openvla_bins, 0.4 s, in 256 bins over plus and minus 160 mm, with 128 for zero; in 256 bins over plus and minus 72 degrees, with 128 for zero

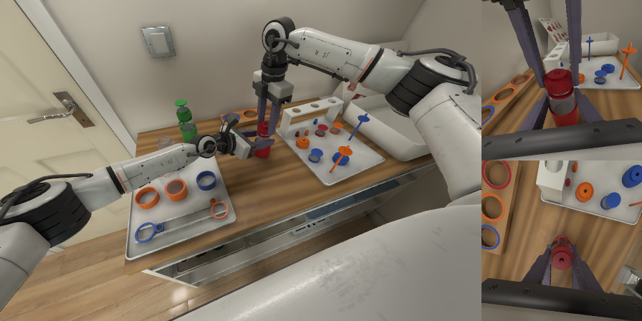R 88 -118 565, 0 66 75, 49 66 -57, 52. L 90 -87 603, 74 -18 64, 60 60 -52, 57. Base. Head -20 49. Camera 1340, 0 -66 -75

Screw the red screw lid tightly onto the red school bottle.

129 128 128 129 168 173 124 128 128 128 128 128 128 95 128 128 128 128 128
